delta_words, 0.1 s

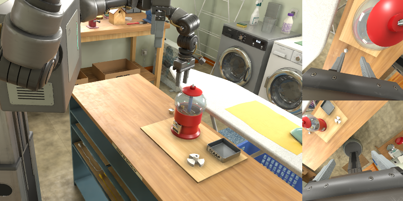R 35 248 824, 0 100 0, 7 0 -100, 110. L 199 608 1293, 0 100 0, -68 0 -73, 46. Base. Camera 828, 4 49 87, 100 -8 0

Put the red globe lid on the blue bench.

R near 1 L right 10 up 31 near 26 cw 4 B500500500
